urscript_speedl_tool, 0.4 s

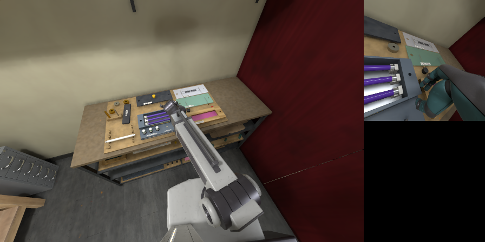R -25 735 607, -1 100 -2, 53 2 85, 28, tips 15 26 122, 24 69 123, 7 69 123, -8 31 79, -18 32 70. Base. Camera 1658, 0 80 60, 100 0 0

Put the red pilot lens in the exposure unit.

speedl(in_tool([-0.110, 0.210, 0.018, -0.01, 0.00, 0.40]), a=5)
rq_move(178)
set_thumb([0.000, 0.000, 0.000])
set_index([0.000, 0.000, 0.000])
set_middle([0.000, 0.000, 0.000])
set_ring([0.000, 0.000, 0.000])
set_little([0.000, 0.000, 0.000])
set_base([0.000, 0.000, 0.000])
